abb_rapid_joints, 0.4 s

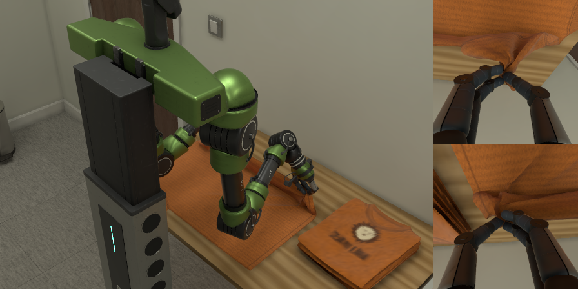R joints -18 4 108 -45 -103 -79, 532 -167 865, 33 0 -94, -1 100 0, 0, tips 0 -12 144, 12 1 145, -12 1 146. L joints -5 4 122 -43 -105 -97, 518 263 942, 33 0 -94, -2 100 0, 0, tips 0 5 145, 12 -12 145, -12 -9 148. Torso joints 615. Base. Camera -701 -1036 2109, 55 60 -58, 74 -67 0
T_ROB_R: MoveAbsJ [-18.3,4.0,107.6,-45.0,-102.9,-79.4], vmax, fine, tool0;
T_ROB_R: g_MoveTo 0.0;
T_ROB_R: Set_thumb [0.0,-12.4,144.5];
T_ROB_R: Set_index [11.5,1.5,144.8];
T_ROB_R: Set_middle [-11.5,0.5,146.5];
T_ROB_L: MoveAbsJ [-4.7,3.8,121.7,-43.5,-105.2,-96.8], vmax, fine, tool0;
T_ROB_L: g_MoveTo 0.0;
T_ROB_L: Set_thumb [0.0,4.5,145.5];
T_ROB_L: Set_index [11.5,-12.2,145.3];
T_ROB_L: Set_middle [-11.5,-8.7,147.5];
Set_torso [615.3];
Set_base [0.0,0.0,0.0];

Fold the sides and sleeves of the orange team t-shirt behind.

T_ROB_R: MoveAbsJ [-19.4,0.1,110.5,-45.5,-100.9,-76.3], vmax, fine, tool0;
T_ROB_R: Set_thumb [0.0,14.0,129.7];
T_ROB_R: Set_index [11.5,-15.6,134.9];
T_ROB_R: Set_middle [-11.5,-21.5,133.4];
T_ROB_L: MoveAbsJ [-5.2,-3.1,127.0,-43.1,-102.5,-94.4], vmax, fine, tool0;
T_ROB_L: Set_thumb [0.0,-24.1,126.4];
T_ROB_L: Set_index [11.5,7.5,135.6];
T_ROB_L: Set_middle [-11.5,16.2,134.1];
Set_base [0.1,0.0,0.0];
